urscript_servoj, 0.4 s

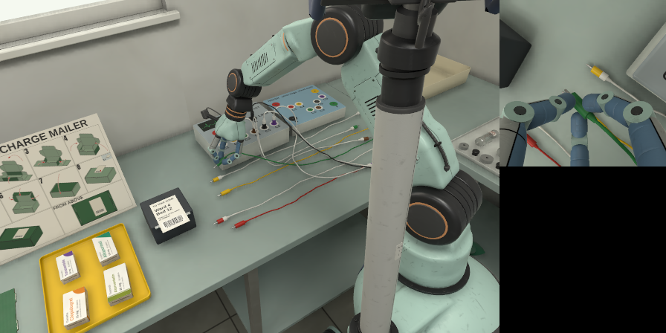R joints -14 29 94 24 42 82, 520 208 107, 9 34 -94, 9 -94 -33, 11, tips 0 -17 147, 11 2 144, -12 2 144. Torso joints 269. Base. Camera -253 528 785, 67 -36 -65, -52 -85 -6
servoj([-0.2378, 0.5005, 1.6482, 0.4261, 0.7277, 1.4286])
rq_move(235)
set_thumb([0.000, -0.017, 0.147])
set_index([0.011, 0.002, 0.144])
set_middle([-0.012, 0.002, 0.144])
set_torso([0.269])
set_base([0.000, 0.000, 0.0000])

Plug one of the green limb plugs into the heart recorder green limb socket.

servoj([-0.3246, 0.6057, 1.2841, -0.1873, 0.9729, 1.7525])
rq_move(255)
set_thumb([0.000, -0.018, 0.147])
set_index([-0.003, 0.001, 0.138])
set_middle([0.002, 0.001, 0.138])
